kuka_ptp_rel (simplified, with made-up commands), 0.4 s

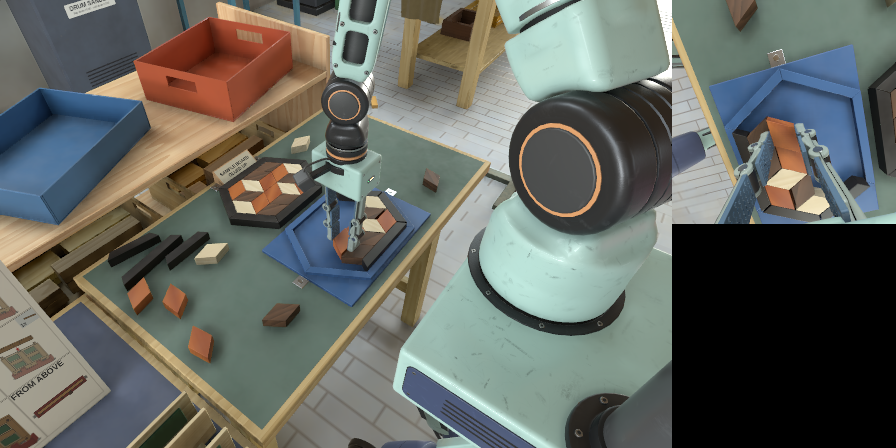R joints 26 42 9 132 -45 8 -64, 351 -97 760, 1 1 -100, 100 0 1, 33. Torso joints 365. Base. Camera 28 350 1343, 43 -56 -71, -79 -61 0

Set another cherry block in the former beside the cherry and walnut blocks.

PTP_REL {A1 -0.02, A2 0.17, A3 0.01, A4 -0.11, A5 0.00, A6 -0.03, A7 0.02}
GRIP(48.0)
